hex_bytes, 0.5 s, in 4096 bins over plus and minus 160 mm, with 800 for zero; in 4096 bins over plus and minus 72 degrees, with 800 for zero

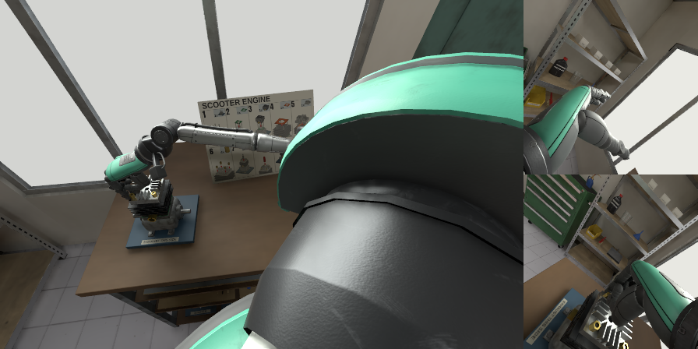R -349 460 345, -24 97 -5, -94 -24 -26, 0, tips 21 44 80, 17 50 125, 6 44 75, -10 40 66, -22 39 60. L -552 124 -160, -6 9 99, 99 14 5, 96, tips 15 12 123, 21 -106 124, 4 -106 125, -13 -107 122, -28 -104 102. Base. Head -54 48. Camera 643, 0 74 67, 100 0 0

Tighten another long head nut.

8047E17FE80675CAE9FEA8008008008097EB7F0800800800800800800800800800800800800800800800000800800800800800800800800800800800800800800800800800800800800
